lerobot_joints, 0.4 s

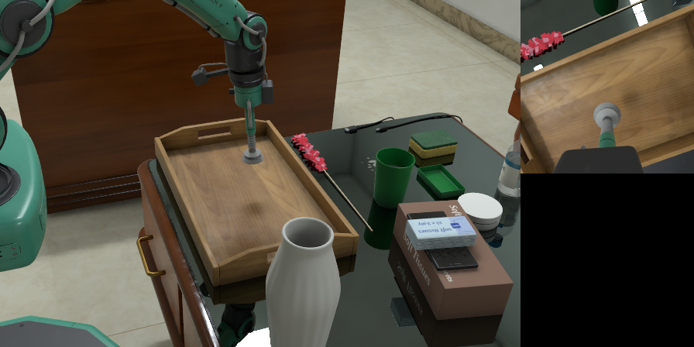R joints -24 38 20 72 -4 46 44, 555 203 94, 8 -2 -100, -30 -95 -1, 40. Torso joints 422. Camera 172 -807 775, 31 77 -55, 94 -35 3
{"j1.pos": -23.6, "j2.pos": 37.7, "j3.pos": 20.4, "j4.pos": 71.6, "j5.pos": -3.7, "j6.pos": 46.2, "j7.pos": 43.6, "grip.pos": 100, "t1.pos": 421.8}

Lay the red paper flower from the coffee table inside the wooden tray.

{"j1.pos": -31.0, "j2.pos": 41.6, "j3.pos": 20.6, "j4.pos": 69.5, "j5.pos": -0.5, "j6.pos": 47.3, "j7.pos": 50.8, "grip.pos": 100, "t1.pos": 421.8}
